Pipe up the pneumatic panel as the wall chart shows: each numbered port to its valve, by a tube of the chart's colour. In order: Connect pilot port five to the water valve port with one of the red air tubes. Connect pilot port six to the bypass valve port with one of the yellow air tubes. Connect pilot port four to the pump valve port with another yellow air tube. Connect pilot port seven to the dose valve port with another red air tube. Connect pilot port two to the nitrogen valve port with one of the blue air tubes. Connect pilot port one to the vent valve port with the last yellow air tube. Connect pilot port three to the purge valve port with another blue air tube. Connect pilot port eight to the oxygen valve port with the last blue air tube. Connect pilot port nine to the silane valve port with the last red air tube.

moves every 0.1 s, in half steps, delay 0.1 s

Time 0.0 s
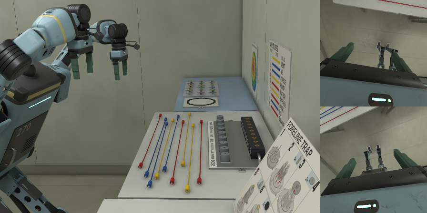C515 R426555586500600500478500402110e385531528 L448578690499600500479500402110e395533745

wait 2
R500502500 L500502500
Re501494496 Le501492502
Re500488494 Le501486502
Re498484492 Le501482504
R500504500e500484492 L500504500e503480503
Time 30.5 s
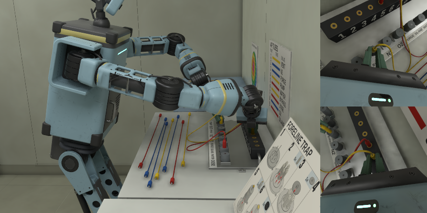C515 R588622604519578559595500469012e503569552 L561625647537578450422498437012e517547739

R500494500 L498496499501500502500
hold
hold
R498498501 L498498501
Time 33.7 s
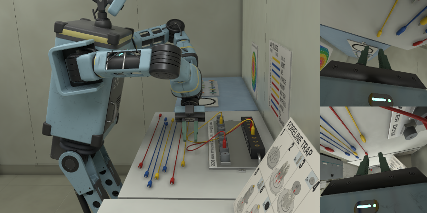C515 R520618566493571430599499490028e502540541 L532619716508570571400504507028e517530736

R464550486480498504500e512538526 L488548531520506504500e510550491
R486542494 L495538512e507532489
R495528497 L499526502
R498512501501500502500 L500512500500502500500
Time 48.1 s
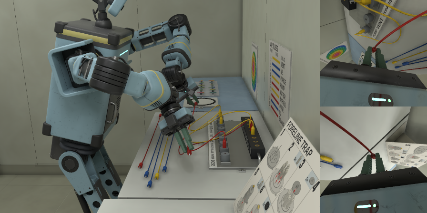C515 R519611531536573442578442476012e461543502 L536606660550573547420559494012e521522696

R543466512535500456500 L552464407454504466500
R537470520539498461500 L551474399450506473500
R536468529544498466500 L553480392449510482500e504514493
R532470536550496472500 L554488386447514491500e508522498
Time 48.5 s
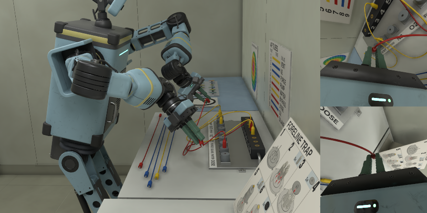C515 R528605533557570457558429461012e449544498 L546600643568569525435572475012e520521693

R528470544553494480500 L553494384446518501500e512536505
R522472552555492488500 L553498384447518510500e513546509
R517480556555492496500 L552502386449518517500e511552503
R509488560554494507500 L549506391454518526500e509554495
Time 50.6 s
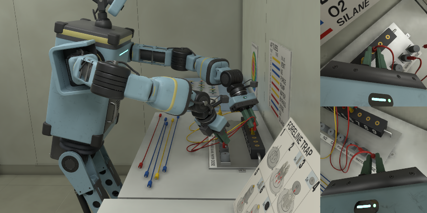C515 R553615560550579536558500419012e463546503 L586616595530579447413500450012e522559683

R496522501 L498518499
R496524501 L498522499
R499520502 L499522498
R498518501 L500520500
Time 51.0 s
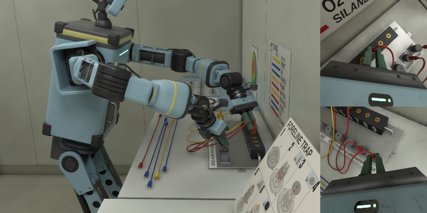C515 R552619560550579536558500419012e463547503 L585619595530579447413500450012e521561682

R500518500501500502500 L500518500
R499518498499500502500 L500518500
R498520499499500504500 L498522499503500503500
R498530499500500506500 L499532498506500505500
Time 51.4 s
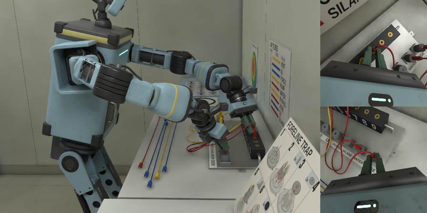C515 R552622560550579536558500419012e464548504 L586622594531579447414500450012e520563681

R495540497498500509500 L498542501506502507500
R495548497497500509500e517506507 L498548501508502506500
R494552495497500511500 L498552501509500508500
R494548495496500514500 L498550501
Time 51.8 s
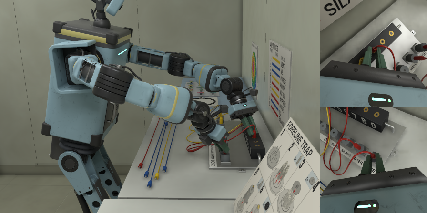C515 R552624560550579536558500419012e465549504 L586624594530579447413500450012e519565678

R494546495496500514500 L498548499
R495532497498500509500 L498532499507500504500
R498516501499498504500 L498516499502502501500
R498504501499498502500 L498504499502502499500e509488516
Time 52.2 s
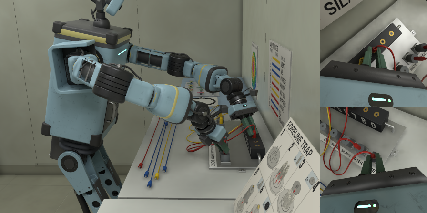C515 R552624560550579536558500418012e465549504 L586624594531579447414500449012e519565679

R499496502498498501500 L498494499502500499500
R501494502
R501494502500500500500 L498492499
hold
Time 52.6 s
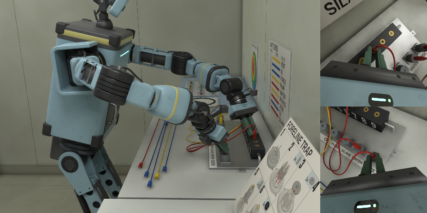C515 R552624560550579536558500419012e465549503 L586624594531579447414500450012e521564682

hold
R498498501500500500500 L498498501500500500500
hold
hold
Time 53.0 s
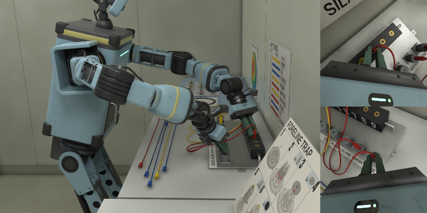C515 R552624560549579536558500419012e465549504 L586624594531580448414500450012e521563681

hold
R498498501501500498516 L498498501498500499516
hold
R498498501500500500500 L497506505
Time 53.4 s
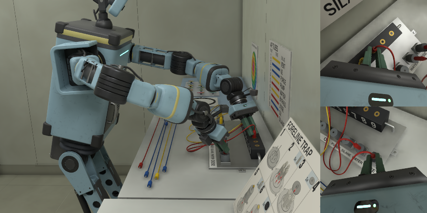C515 R552624560550579536558500419012e465549504 L586623594531579447414500450019e521563681

hold
hold
hold
L498506501
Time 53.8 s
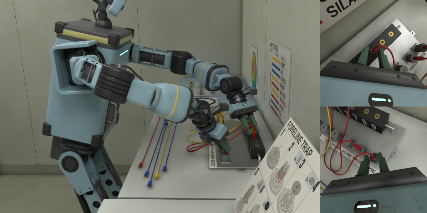C515 R552623560550579536558500419028e465548504 L586623595531579447414501450028e521563682

R489490493500500500500 L494488508
R479468485 L486466523
R468446484490496503500 L473446548509504502500
R457440490480490510500 L457440571520508504500
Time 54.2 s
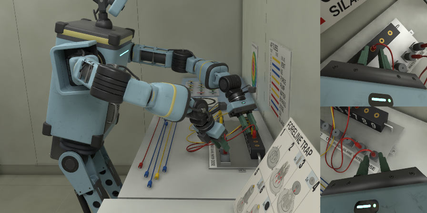C515 R550620558550579536558500419028e461547502 L584620597531579447414500450028e523560687

R455442495472486517500 L448442591533510507500e513422573
R453452497465482523500 L440452601542512508500e508422560
R449470496457480525500 L434470609547516511500e500432554
R447490497456480526500 L432488614550516512500e495446547
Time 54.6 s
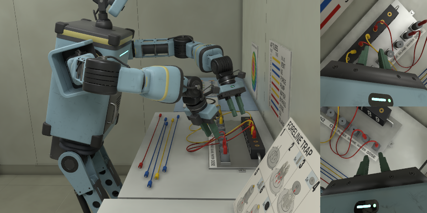C515 R540608557538590523567491426028e458541501 L573607615525590464410507457028e526545702

R445504498456480528500e542466523 L429502619552516512500e494456542
R444508496456478528500e546466528 L430510621552516512500e492464536
R446506495456478526500 L430508621551516510500e491464532
R446508495456480526500 L430508621552516512500e490468528
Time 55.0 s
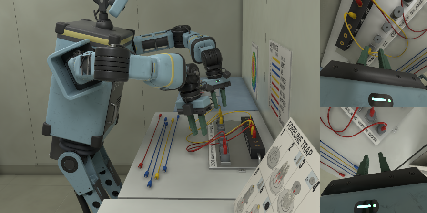C515 R528607556518598496580483442028e466534505 L557606641515599497405513472028e524534712

R444508496456480528500 L430508621552516512500e490474524
R448502495456480526500 L432504621551516510500e490474522
R448512495457480525500 L431514619549516510500e494486521
R449518496459480525500 L434518616549514510500e496494516
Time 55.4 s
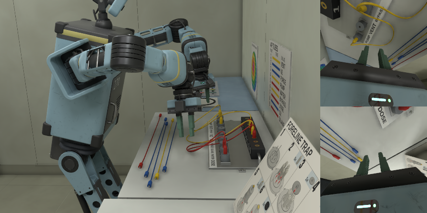C515 R516608555502593464590483461028e477529514 L542608667509594532402513489028e522528719

R451526498463482522500 L436528613547512509500e499504511
R454534499465484521500 L436536609542512508500e501514510
R454540499466484520500 L440544606538512509500e504524507
R456542501470484519500 L442546601538512508500
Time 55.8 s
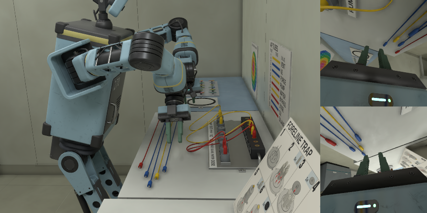C515 R506614554494579438597490478028e490530525 L527614691508580560400508503028e521528723

R463544501475488516500 L450546586531510507500
R473544500481492512500 L461544564525508505500
R483542499488494508500 L476542538516504504500
R491538498 L490538516
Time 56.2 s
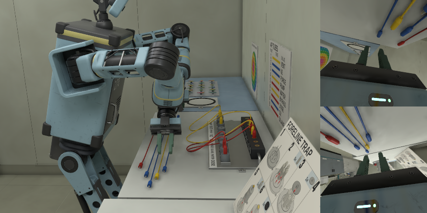C515 R498623554492564423599499488028e500540536 L516624710510564576401501512028e523536723

R496524499498500501500 L497526505
R500510500 L498512501500500500500
L500502500
hold
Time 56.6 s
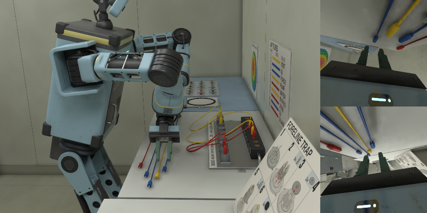C515 R497628554492561421599500490028e502545539 L515629712510562578401500512028e523541722

hold
R502514501500502500492 L502512499500498500492
R504526501500504500500 L502524499
R504530501500504500500 L502528499501498502500
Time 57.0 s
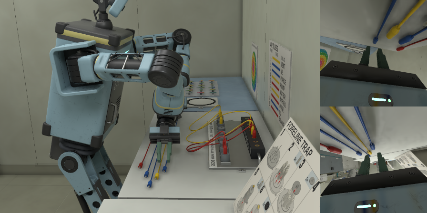C515 R497630554491561422599500489023e502546539 L515630712509562578401500512020e524542722

R502528501 L502526499500498500500
R500524500 L500524500
R500520500 L500520500e499520502
Le497514505
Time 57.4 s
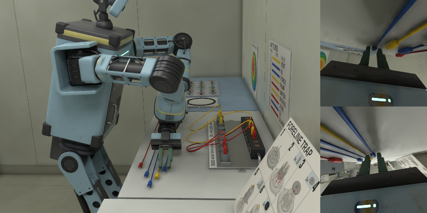C515 R497636554490561422599500487020e502550541 L516637712508561579401500511020e524547720

R500506500502500499500 L500504500
hold
hold
R502506499502500499480 L499502498498500501480
hold
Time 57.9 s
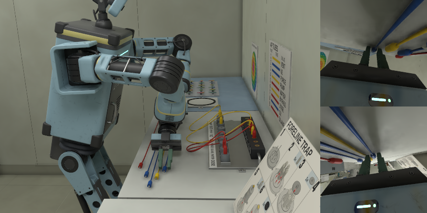C515 R497636554490561421599500487020e502551541 L515637712508561579401500510020e524548721

L500502500
hold
hold
hold
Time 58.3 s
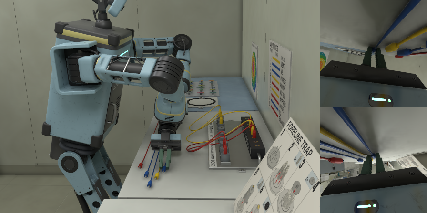C515 R497636554489561421599501487012e502551541 L515637712508561579401500510012e524548721

R507482504503500495500 L503478495498500499500
R514456512505500490500 L507450489494500495500
R526428526510500476500e493438492 L519422480484502482500
R539416540516498462500e492426494 L531408472472506471500
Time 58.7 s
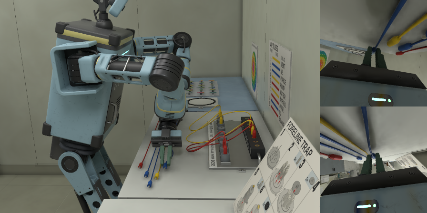C515 R499632555491563423599498487012e502547540 L516632711510563577401502511012e523544723

R558424547520498454500 L549414467466508464500
R574440547521498450500 L565428466463506461500
R582454544520498448500 L573442466463506459500
R582462544522496448500 L573450464461508460500
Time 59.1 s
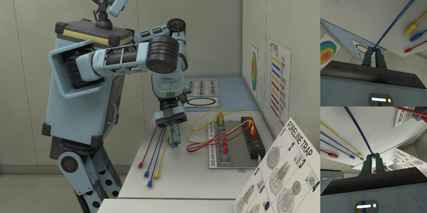C515 R511616565515572432594468486012e500533538 L526614704531574559405530511012e518528733

R573464549524496449500 L566454462459508460500e470500561
R563464556527498450500 L559456459456508463500e469512564
R557466564532498453500 L557462454453510470500
R552468570537498458500 L557466445453514476500
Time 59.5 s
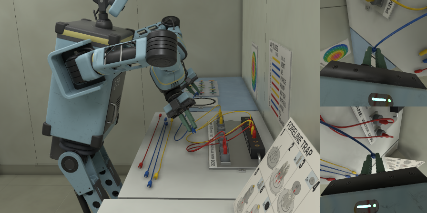C515 R527607576545571446575437479012e499529539 L541604696556576533419559501012e511526746

R544468577541498463500e504500505 L554472436450516486500
R534470586547496467500e504504507 L550482429448518495500
R517474593549494477500e504512505 L542492423450520507500
R505478594552494485500e504518501 L536498418450524515500
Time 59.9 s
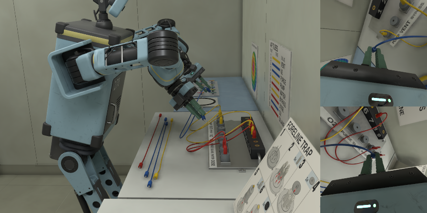C515 R536600593566568469555428458012e500530540 L553597682567574498426566485012e506529754

R513482592552494493500e503524497 L548504410452524523500
R528486588552494501500e502528491 L562508408457524530500
R534490573548494509500e496526487 L570504412465522531500e537524456
R530496560544496516500e495526485 L568502419472518533500e543552448
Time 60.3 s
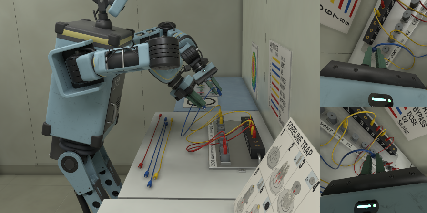C515 R540596614571570499553445435012e501534540 L564597664552576461414547478012e508533753

R528498550539496520500 L562500427479514535500e544566439
R525506541535494525500 L555508438487512535500e545558426
R524510532531494528500 L552506445491512534500
R537520526526496526500 L552514464493510531500
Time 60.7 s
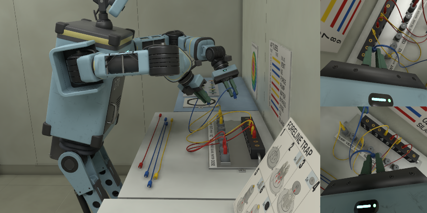C515 R546596626560576524561476425012e500540537 L578597648527579444404521483012e518544739

R554534526523498520500 L551528489493508525500
R557550525519498513500 L545546510495506518500
R542566515508498506500 L529562519498502509500
R523572506e507538517 L513570517
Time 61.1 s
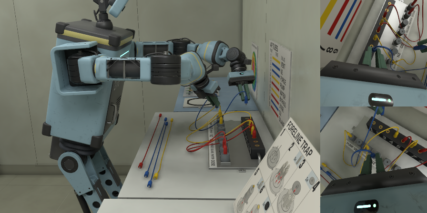C515 R556602631547579539565499424012e502547539 L589603644507579439401501490012e523553723

R508558500500500500500e503528511 L505556509
R502538499e499520504 L501534502
R500520500e499512502 L500518500
R500506500e501502502
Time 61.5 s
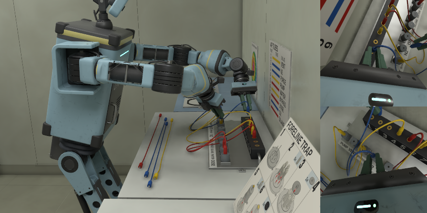C515 R560615632546579540565500424012e503554542 L591614647506579439401500490012e523560720

L501502502
hold
hold
hold
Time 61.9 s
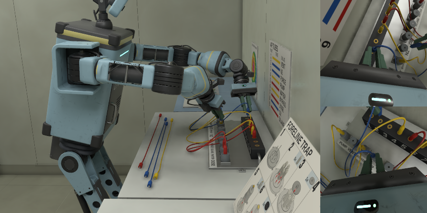C515 R560616632546579540565500424012e503554542 L591615647506579439401500489012e523560720

hold
R500502500 L500502500
R502512499 L500508500
R504524499 L502516499
R502526499 L502520499498500501500
R502522499 L500520500
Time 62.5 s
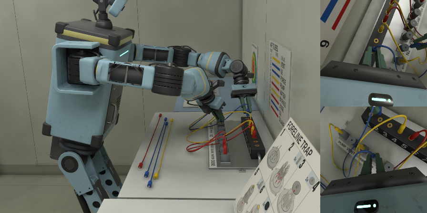C515 R560618632546580540565500424012e503556542 L591617647506579439401500489012e523561719

R499520498 L500520500
R499518498 L500520500502500501500
R499520498499500502500 L500520500
R499526498497502505500 L498526501502500501500
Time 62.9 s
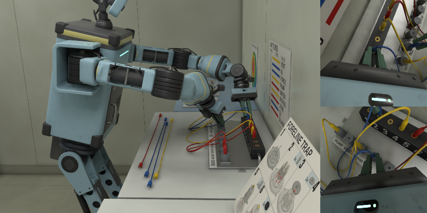C515 R560622632546579540565500424012e502559543 L591621647506579439401499489012e523564718

R499526498 L498526501503500503500
hold
L498524501505502503500
hold
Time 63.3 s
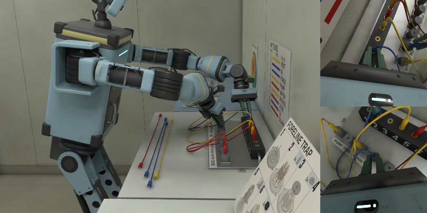C515 R560623632547579540565500424012e502559543 L591622647506579439401499489012e522565717

R501524498 L498524501
R501532496496500507500 L498532501
R501542496495500510500 L499542502507500504500
R501548496493502511500 L499550502510500505500
